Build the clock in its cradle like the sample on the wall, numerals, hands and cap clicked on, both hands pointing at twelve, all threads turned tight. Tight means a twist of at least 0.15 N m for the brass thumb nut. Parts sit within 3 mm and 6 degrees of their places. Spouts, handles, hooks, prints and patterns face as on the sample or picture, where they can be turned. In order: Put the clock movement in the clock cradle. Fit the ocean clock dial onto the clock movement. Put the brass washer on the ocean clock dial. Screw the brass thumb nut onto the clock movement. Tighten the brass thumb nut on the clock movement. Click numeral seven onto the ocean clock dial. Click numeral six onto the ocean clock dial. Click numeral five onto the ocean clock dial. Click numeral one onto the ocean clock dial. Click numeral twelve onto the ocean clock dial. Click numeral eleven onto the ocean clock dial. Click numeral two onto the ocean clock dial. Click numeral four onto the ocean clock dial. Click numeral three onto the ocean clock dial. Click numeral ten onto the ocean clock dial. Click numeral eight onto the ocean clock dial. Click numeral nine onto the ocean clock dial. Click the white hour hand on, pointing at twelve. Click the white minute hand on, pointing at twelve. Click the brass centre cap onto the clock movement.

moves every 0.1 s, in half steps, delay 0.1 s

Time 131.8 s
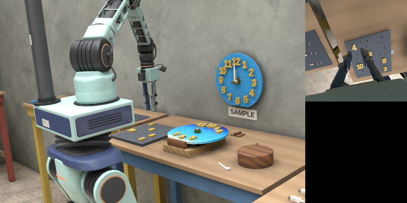C511 R491600715500600499565499424034e476476646

R499546504
R500524500
R501510498
hold
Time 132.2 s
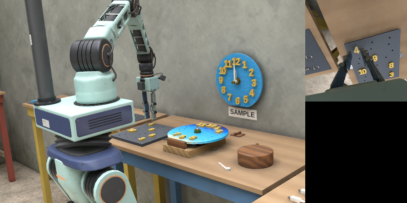C511 R490609716500600500565500424034e475484651

hold
R500500500
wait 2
R500516500
R500530500
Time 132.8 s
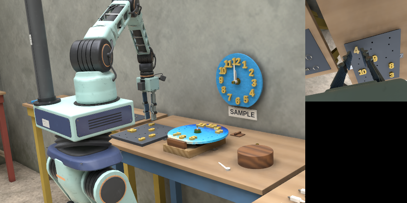C511 R490609716500600500565500424034e476484650

R500532500
R500522500
R500512500
R500506500
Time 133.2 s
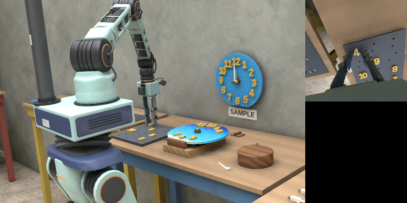C511 R490615716500600500565500424034e476487652

hold
R500500500500498500466
hold
hold
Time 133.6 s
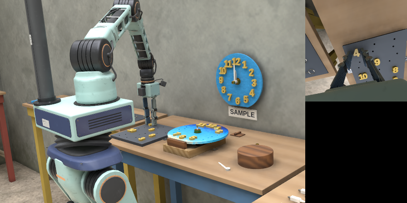C511 R490616716500600500566500425031e476488652

hold
hold
hold
hold
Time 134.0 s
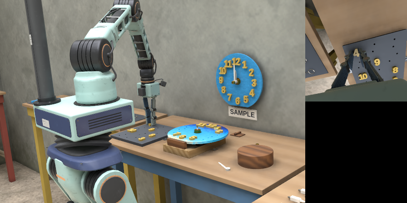C511 R490616716500600500566500425022e476488652

hold
R500482500
R500460500
R501426498
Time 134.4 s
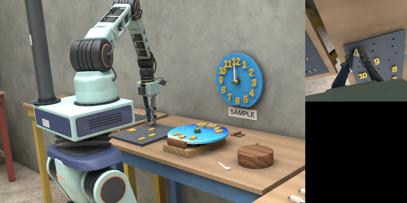C511 R490613716500600500566500425022e476487652

R504400493
R515398469
R529416442
R548446414
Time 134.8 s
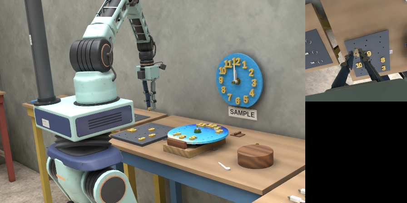C511 R492593712500600501566500425022e475473645

R555478395e533444435
R559498388
R560502386
R558500388
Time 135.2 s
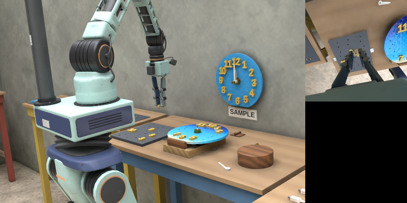C511 R504589689500600501566501425022e481460630

R558500386
R560500386
R560502386
R558502388
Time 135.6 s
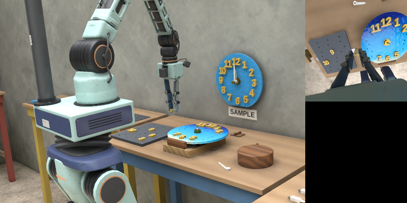C511 R517589663500600501566500425022e487452617

R558502388
R559500388
R559502388
R556504391500500500500
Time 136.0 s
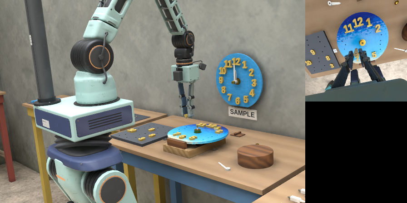C511 R529589638500600500566500425022e492449604

R553512395
R543538417
R526560445
R513554477
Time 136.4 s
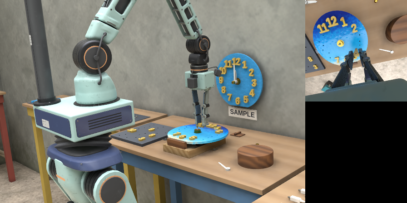C511 R539595618500600501566501425022e500450593

R504536493
R500516500
R499508502
hold
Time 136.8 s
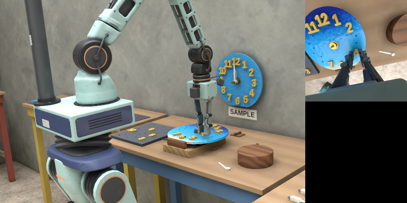C511 R540602616500600500566500425022e505454595

hold
hold
R500508500500498500500
R500516500498496499500
R498518501
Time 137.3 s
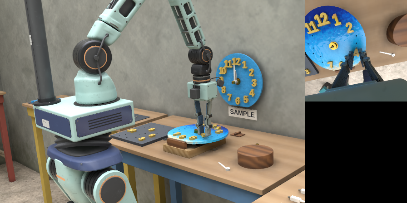C511 R540603616500600500567500426022e506455595

R497516503
R497516503
R494522505
R494526507
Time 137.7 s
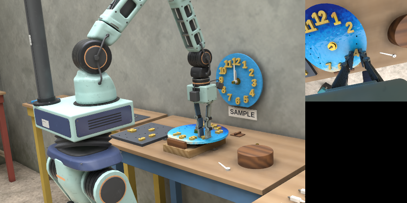C511 R540605616501600499567499426022e507457597

R494528507
R494528507
R494526507
R496516505
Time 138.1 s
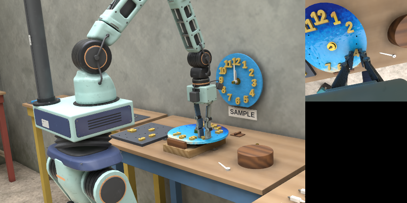C511 R540606616501600498568498426022e507457598

R497506503
R499500502
R500496500
R500494500
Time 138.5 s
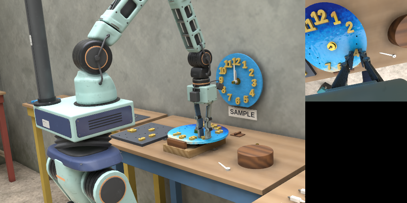C511 R540605616501600499568499426022e507457598

hold
hold
hold
R502498501502500501510
R502498501502500501509
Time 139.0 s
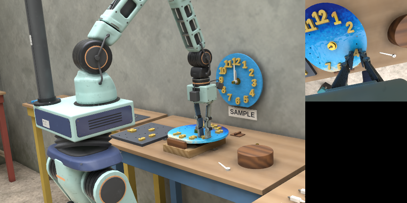C511 R540605616501600499568499426022e507457597

hold
hold
R498492499
R498474499
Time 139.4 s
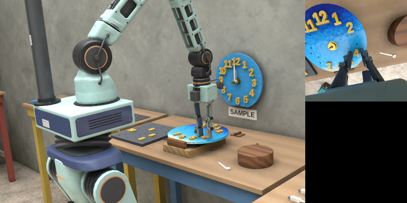C511 R540605616500600500568499426031e507457596

R490454505
R475436520
R449442539
R421468558
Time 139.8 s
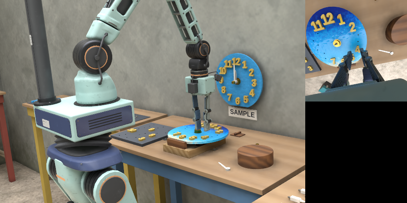C511 R538595618501600500567499426031e500450594

R402490572500502500500
R397500576
R395500576499502502500
R397500574
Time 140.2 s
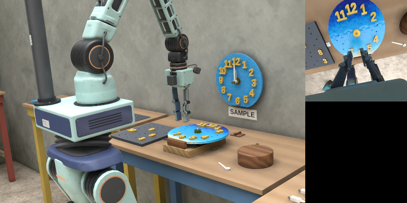C511 R519591633501600500567499426031e487445602

R397500576
R399502575
R402512572502502501500
R408528567
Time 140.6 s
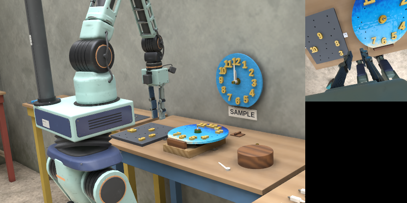C511 R496591650501600499566499425031e476445612

R426550556501502502500
R455574533
R482572513
R494550505
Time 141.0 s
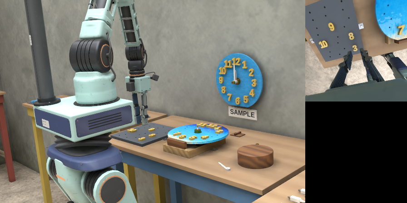C511 R480602661500600499565499424031e470453627

R500526500
R502512499
hold
R500502500
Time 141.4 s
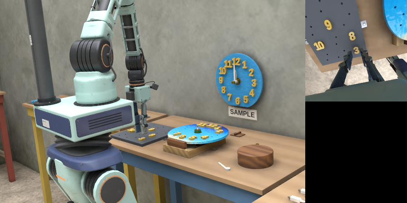C511 R480609662500600500565500424031e472458632

hold
hold
hold
R500514500
R500530500
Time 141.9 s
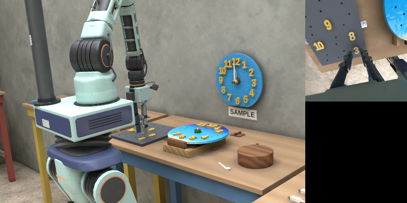C511 R480610662500600500565500424031e472458632

R500532500
R501524498
R500512500
R500504500
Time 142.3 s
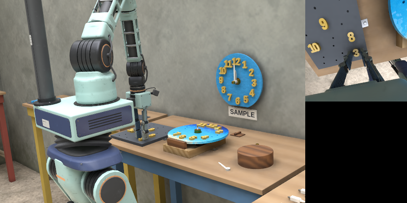C511 R480616662500600500565500424031e473462636

hold
R498500499500498500469
hold
hold
hold
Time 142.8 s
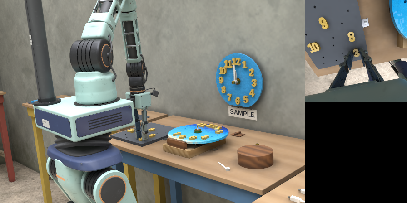C511 R479616662500600500566500425023e473463637

hold
hold
hold
hold
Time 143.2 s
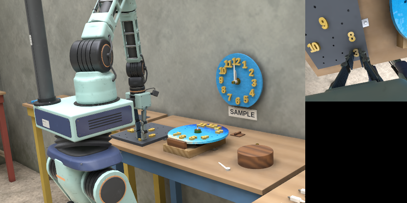C511 R479616662500600500566500425020e473463637

R502484501
R502462501
R500428500
R505402497e490432426
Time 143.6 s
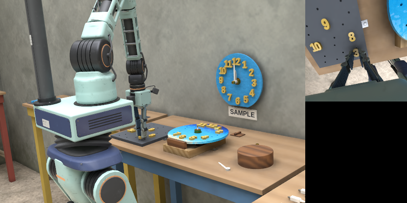C511 R480612662500600500566500425019e473460634

R527396485e500434413
R555412470e512448416
R582444453498502501500e528468431
R600476442e542488450
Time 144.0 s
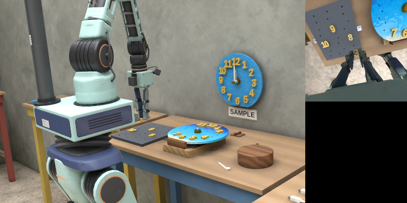C511 R485592659500600501566500425019e472446616

R610496438e551500461
R611502439
R610504438501500498500
R610504438
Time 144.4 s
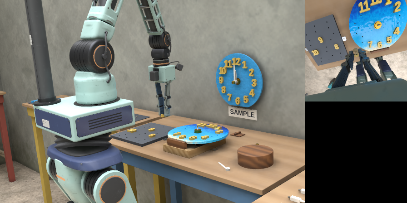C511 R508589645499600500565501424019e482445606

R609502440501502498500
R611502439
R605506439
R602514442
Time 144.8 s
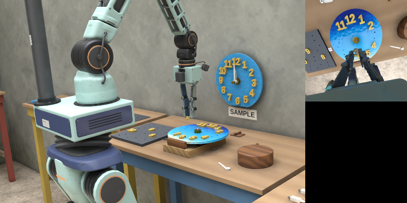C511 R532589632499600501565501424019e494448599

R577538456
R550558473
R522552488
R506534495
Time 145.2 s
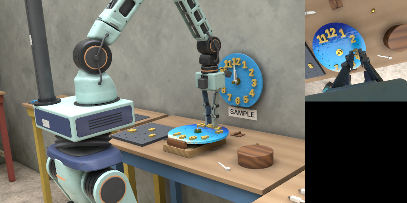C511 R549597621499600500565501424019e506456595

R500518500
R498508501
hold
R500500500
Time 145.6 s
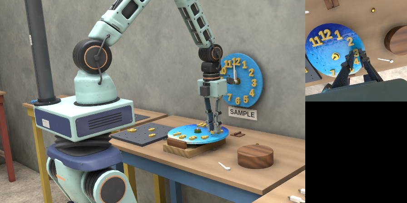C511 R550602621500600500565500424019e509458597

hold
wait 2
R500504500500498500500
R501508498
R501510498500498500500
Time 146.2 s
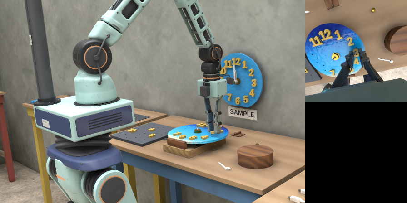C511 R550602621500600500565500424019e509459597

R500512500
R497512503
R496512505
R494516507
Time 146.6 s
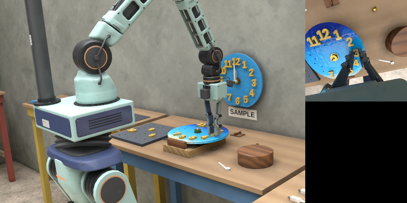C511 R550605621500600500566500425019e511460597

R493522508
R491526510
R491528510
R491528510
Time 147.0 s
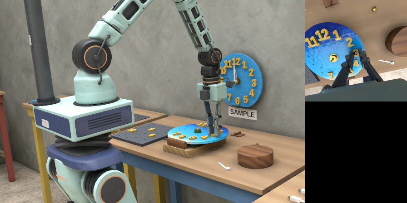C511 R550605621501600499566499424020e511461599

hold
R493518508
R494506507
R497500503
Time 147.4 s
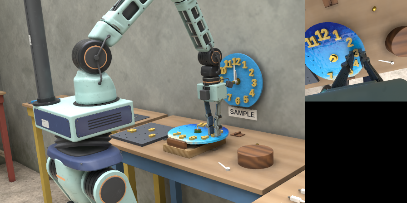C511 R550605621501600499566499425020e511461599

R499496502
hold
hold
hold
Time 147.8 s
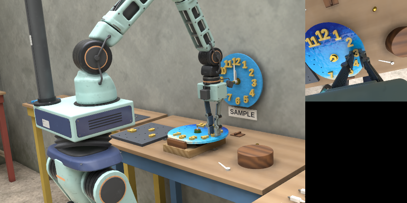C511 R550605621501600500566499425020e511461598

R498498499502500501510
R498498499502500501509
hold
hold
R502492501500500500519
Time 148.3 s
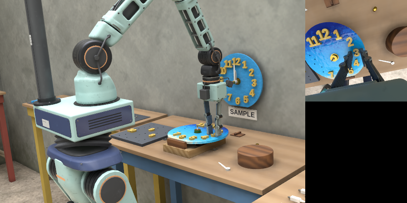C511 R550605621501600500566500425029e510460598

R500476500
R492456506
R480438517
R459440540
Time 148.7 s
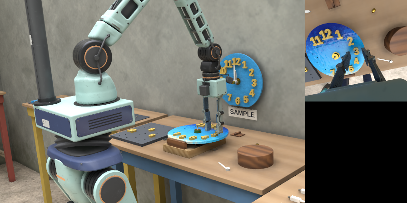C511 R549600621501600500566500425048e507457596

R432466563
R416490576
R412498581
R410500582
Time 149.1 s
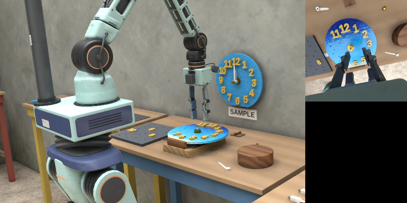C511 R536591634501600500566500425048e496450601

R408502582499502502500
R412500581
R412500581
R410500582
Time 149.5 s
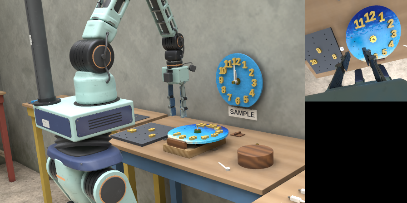C511 R517591652501600500565499424048e487450612

R410502580
R412502581
R412500583
R410500582
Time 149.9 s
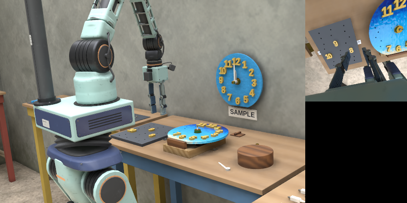C511 R497591670500600500565500424048e477452622

R408500582
R415512577
R423532571
R440556556
